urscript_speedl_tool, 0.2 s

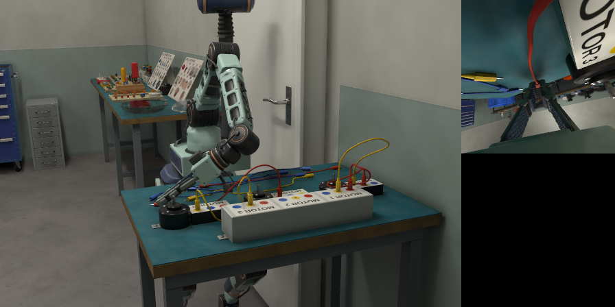R -196 483 1311, -80 60 3, -4 -1 -100, 12. Base. Camera 1333, -1 26 97, 100 2 0

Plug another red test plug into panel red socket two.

speedl(in_tool([-0.087, 0.010, -0.113, 0.03, 0.38, 0.31]), a=5)
rq_move(255)
set_base([0.000, 0.000, 0.00])
